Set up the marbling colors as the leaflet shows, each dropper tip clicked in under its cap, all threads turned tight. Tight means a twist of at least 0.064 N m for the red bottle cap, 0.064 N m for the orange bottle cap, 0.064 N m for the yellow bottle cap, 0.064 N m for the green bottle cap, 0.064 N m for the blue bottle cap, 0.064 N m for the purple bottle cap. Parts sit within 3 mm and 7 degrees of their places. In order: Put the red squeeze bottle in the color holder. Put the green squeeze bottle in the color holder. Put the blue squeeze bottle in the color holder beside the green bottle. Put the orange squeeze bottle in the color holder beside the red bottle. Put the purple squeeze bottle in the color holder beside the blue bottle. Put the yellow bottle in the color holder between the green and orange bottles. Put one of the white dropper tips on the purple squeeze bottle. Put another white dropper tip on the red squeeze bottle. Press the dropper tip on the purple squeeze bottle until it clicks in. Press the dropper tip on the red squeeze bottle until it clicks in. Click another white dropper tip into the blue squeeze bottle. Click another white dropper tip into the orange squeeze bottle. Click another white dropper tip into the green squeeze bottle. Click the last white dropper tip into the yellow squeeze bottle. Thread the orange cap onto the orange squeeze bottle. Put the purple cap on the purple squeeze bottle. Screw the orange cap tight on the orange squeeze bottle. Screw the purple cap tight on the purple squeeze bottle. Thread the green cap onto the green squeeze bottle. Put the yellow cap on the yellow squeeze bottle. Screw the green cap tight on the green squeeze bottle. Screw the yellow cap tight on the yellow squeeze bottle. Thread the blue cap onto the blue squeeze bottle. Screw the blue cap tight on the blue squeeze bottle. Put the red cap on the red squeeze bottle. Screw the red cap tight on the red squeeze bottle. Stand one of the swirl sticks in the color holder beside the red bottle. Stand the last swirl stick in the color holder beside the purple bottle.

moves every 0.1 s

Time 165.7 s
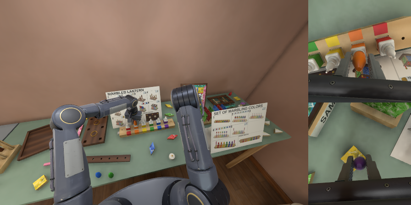C543 R575668384523596517564498424024e530561322 L465663367500600500401500514033e421575308

L500499499500443500500e508493499
L499498499500442500500
L499499499500441500500
L500499499500442500500
L501499499500441500500
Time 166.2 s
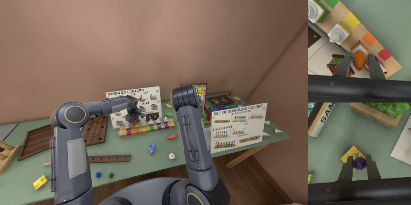C543 R575668384523596517564498424024e530561322 L465663367500600500438500421033e427570307

L500499499500442500500
L499499499500443500500
L499499499499442500500
L500499499499442500500
L500499499500442500500
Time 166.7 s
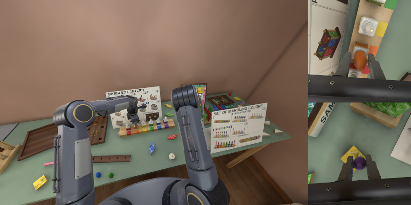C543 R575668384523596517564498424024e530561322 L465663367500600500547500412033e434566306

L500499498500442500500
L500499498500442500500
L500499499500441500500
L500499499500443500500
L500499499500443500500
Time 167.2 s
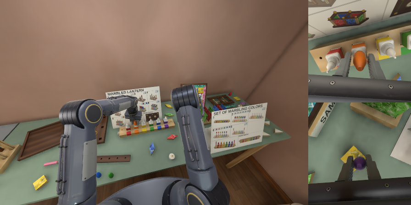C543 R575668384523596517564498424024e530561323 L465663367500600500600500497033e443562304

L500499499500442500500
L499500499500442500500
L499500499500442500500
L500499499500443500500
L500499499500443500500
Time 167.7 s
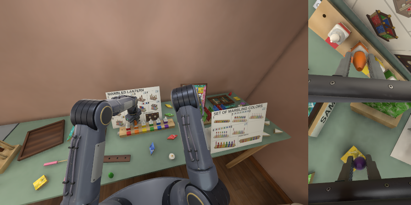C543 R575668384523596517564498424024e530561323 L465663367500600500552500585033e453561302

L500499498500442500500
L499499498500443500500
L499499499500443500500
L500500499500442500500
L500500499500441500500
